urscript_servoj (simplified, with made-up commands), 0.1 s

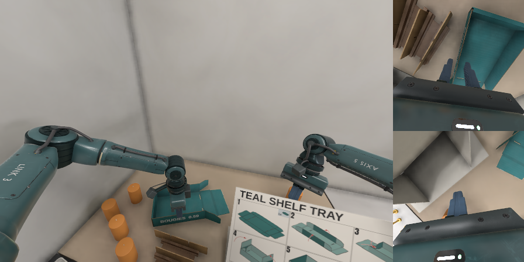R joints 85 34 -91 70 -74 92 -118, 511 -186 1018, -28 18 -94, 45 89 4, 0. L joints 92 42 -115 105 84 -66 -1, 435 187 932, 1 0 -100, 90 43 1, 28. Torso joints 490. Base. Head 16 27. Camera 117 26 1447, 85 25 -45, 28 -96 0
right: servoj([1.4868, 0.5901, -1.5948, 1.2207, -1.2916, 1.6059, -2.0509])
right: rq_move(255)
left: servoj([1.5985, 0.7344, -2.0132, 1.8249, 1.4698, -1.1492, -0.0140])
left: rq_move(191)
set_torso([0.490])
set_base([0.000, 0.000, 0.0000])
set_head([0.2842, 0.4720])

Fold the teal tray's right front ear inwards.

right: servoj([1.4981, 0.5908, -1.5946, 1.2217, -1.2849, 1.6151, -2.0483])
left: servoj([1.6815, 0.7256, -1.9929, 1.8439, 1.5504, -1.1983, -0.0174])
set_torso([0.484])
set_base([0.000, 0.000, 0.0002])
